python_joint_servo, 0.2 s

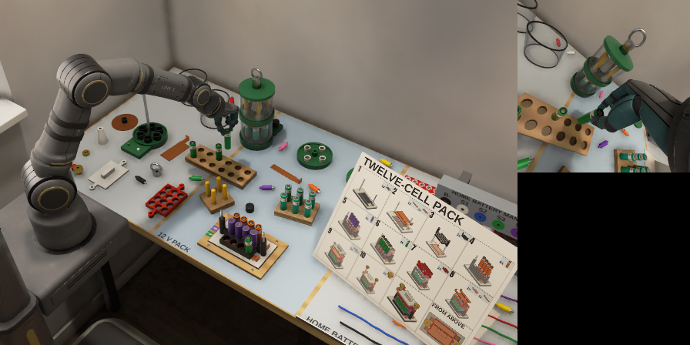R joints 30 22 15 106 -9 16 3, 543 -128 971, 0 0 -100, 97 -23 0, 6, tips 13 26 104, 13 52 105, 5 38 53. Torso joints 566. Base. Camera -459 -913 2029, 60 40 -69, 56 -83 0
arm.servo_j([0.521, 0.381, 0.255, 1.849, -0.153, 0.278, 0.049])
arm.gripper.move(0.006)
arm.move_thumb(0.013, 0.026, 0.104)
arm.move_index(0.013, 0.052, 0.105)
arm.move_middle(0.005, 0.038, 0.053)
torso.move(0.566)
base.move(0.000, 0.000, 0.000)

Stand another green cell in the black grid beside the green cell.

arm.servo_j([1.038, 0.322, 0.645, 1.898, 0.148, 0.388, -0.546])
arm.gripper.move(0.000)
arm.move_thumb(0.014, 0.035, 0.101)
arm.move_index(0.014, 0.043, 0.103)
arm.move_middle(0.005, 0.037, 0.053)
